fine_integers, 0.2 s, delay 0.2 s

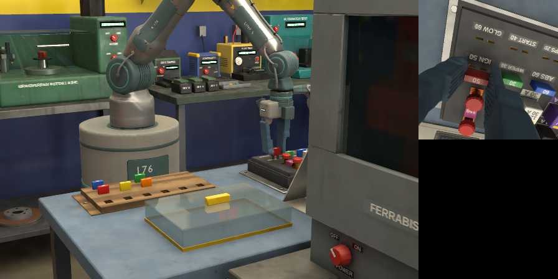R 514 262 76, 0 0 -100, 1 100 0, 28. Base. Camera 1811 -702 499, -85 48 -24, 49 87 0
51428,26231,7558,-157,-31382,48,2774,0,0,0

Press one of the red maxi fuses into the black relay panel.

51360,26202,6472,-153,-31377,37,0,-3,-3,-1
